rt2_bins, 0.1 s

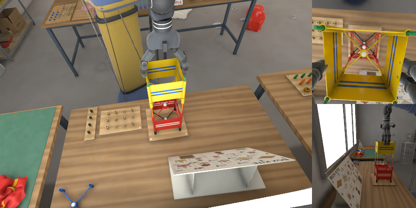R 718 -134 408, 1 -1 -100, 42 91 -1, 138, tips 0 -82 177, 15 78 178, -15 78 178. Base. Camera 1150 -404 869, -54 27 -80, 53 85 -7

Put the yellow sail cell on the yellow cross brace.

0 128 128 128 128 128 128 22 128 123 127 128 133 127 128 134 127 128 128 128
